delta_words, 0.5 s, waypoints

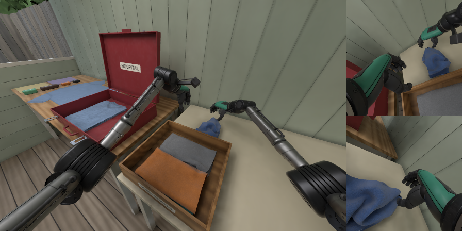R 267 404 605, -2 94 33, -37 -32 87, 50, tips 15 15 125, 22 80 126, 4 79 126, -13 79 122, -27 82 109. L 57 283 507, 13 99 9, -44 14 -89, 49, tips 15 -15 124, 21 -79 125, 4 -79 125, -13 -80 121, -28 -81 110. Base. Head 0 25. Camera 489, 0 56 83, 100 0 0

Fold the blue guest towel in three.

R left 4 down 36 away 7 tipnear 1 tipright 2 open 1t500500500i500500500m500500500r500500500l500500500 Lt500499500i500500500m500501500r500501500l500500500 B500500500 E500500
